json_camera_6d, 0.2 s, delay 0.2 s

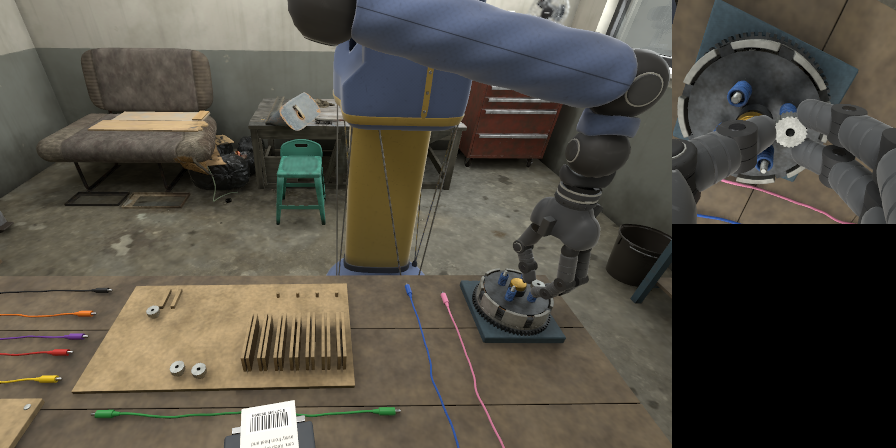R 389 109 670, -1 83 56, 37 53 -76, 11, tips 0 -16 176, 15 18 178, -15 16 178. Base. Camera 579, 1 -82 -57
{"arm": {"position": [0.389, 0.109, 0.670], "rotation": [0.928, -0.200, 0.314, 0.372, 0.527, -0.764], "gripper": 0.011, "thumb": [0.000, -0.016, 0.176], "index": [0.015, 0.018, 0.178], "middle": [-0.015, 0.016, 0.178]}, "base": [0.000, 0.000, 0.000]}

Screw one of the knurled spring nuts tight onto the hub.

{"arm": {"position": [0.388, 0.110, 0.669], "rotation": [0.765, -0.355, 0.538, 0.644, 0.435, -0.630], "gripper": 0.016, "thumb": [0.000, -0.020, 0.176], "index": [0.015, 0.021, 0.178], "middle": [-0.015, 0.019, 0.178]}, "base": [0.000, 0.000, 0.000]}
